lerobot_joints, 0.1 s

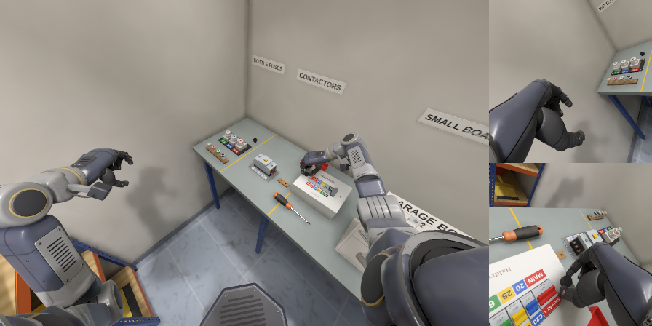R joints 44 58 -40 33 72 -86 -94, 564 -385 98, 2 3 -100, 39 92 3, 9, tips 15 29 125, 15 62 126, 7 44 74, -10 40 66, -21 39 60. L joints 50 31 -24 126 39 -94 -6, 467 283 347, 38 -6 -92, -91 14 -39, 32, tips 15 -15 125, 15 -78 126, 7 -44 74, -10 -40 66, -22 -39 59. Torso joints 685. Base. Camera 111 -12 725, 66 -10 -74, -15 -99 0
{"right_j1.pos": 44.2, "right_j2.pos": 57.9, "right_j3.pos": -40.0, "right_j4.pos": 33.3, "right_j5.pos": 72.0, "right_j6.pos": -85.9, "right_j7.pos": -93.7, "right_grip.pos": 10, "right_thumb_x.pos": 15.4, "right_thumb_y.pos": 28.6, "right_thumb_z.pos": 124.6, "right_index_x.pos": 15.2, "right_index_y.pos": 62.4, "right_index_z.pos": 125.9, "right_middle_x.pos": 6.7, "right_middle_y.pos": 43.8, "right_middle_z.pos": 74.2, "right_ring_x.pos": -10.1, "right_ring_y.pos": 40.2, "right_ring_z.pos": 65.8, "right_little_x.pos": -21.5, "right_little_y.pos": 39.0, "right_little_z.pos": 59.7, "left_j1.pos": 50.5, "left_j2.pos": 31.3, "left_j3.pos": -23.5, "left_j4.pos": 126.5, "left_j5.pos": 39.3, "left_j6.pos": -93.8, "left_j7.pos": -6.4, "left_grip.pos": 33, "left_thumb_x.pos": 15.4, "left_thumb_y.pos": -14.5, "left_thumb_z.pos": 124.5, "left_index_x.pos": 15.1, "left_index_y.pos": -78.3, "left_index_z.pos": 125.7, "left_middle_x.pos": 6.6, "left_middle_y.pos": -43.9, "left_middle_z.pos": 74.4, "left_ring_x.pos": -9.8, "left_ring_y.pos": -40.3, "left_ring_z.pos": 66.0, "left_little_x.pos": -21.6, "left_little_y.pos": -39.4, "left_little_z.pos": 59.3, "t1.pos": 684.5, "forward.pos": 0.0, "left.pos": 0.0, "turn_left.pos": 0.0}

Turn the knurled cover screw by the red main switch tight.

{"right_j1.pos": 47.7, "right_j2.pos": 54.7, "right_j3.pos": -41.8, "right_j4.pos": 40.6, "right_j5.pos": 71.7, "right_j6.pos": -82.1, "right_j7.pos": -85.2, "right_grip.pos": 0, "right_thumb_x.pos": 16.3, "right_thumb_y.pos": 46.8, "right_thumb_z.pos": 118.6, "right_index_x.pos": 18.2, "right_index_y.pos": 44.3, "right_index_z.pos": 118.9, "right_middle_x.pos": 6.7, "right_middle_y.pos": 43.8, "right_middle_z.pos": 71.2, "right_ring_x.pos": -10.1, "right_ring_y.pos": 40.2, "right_ring_z.pos": 62.8, "right_little_x.pos": -20.5, "right_little_y.pos": 39.0, "right_little_z.pos": 56.7, "left_j1.pos": 50.4, "left_j2.pos": 31.5, "left_j3.pos": -23.5, "left_j4.pos": 126.5, "left_j5.pos": 39.3, "left_j6.pos": -93.9, "left_j7.pos": -6.2, "left_grip.pos": 33, "left_thumb_x.pos": 15.3, "left_thumb_y.pos": -14.7, "left_thumb_z.pos": 124.5, "left_index_x.pos": 15.0, "left_index_y.pos": -78.5, "left_index_z.pos": 125.7, "left_middle_x.pos": 6.6, "left_middle_y.pos": -43.9, "left_middle_z.pos": 74.5, "left_ring_x.pos": -9.8, "left_ring_y.pos": -40.4, "left_ring_z.pos": 66.2, "left_little_x.pos": -20.8, "left_little_y.pos": -39.5, "left_little_z.pos": 59.5, "t1.pos": 683.9, "forward.pos": 0.0, "left.pos": 0.0, "turn_left.pos": 0.0}
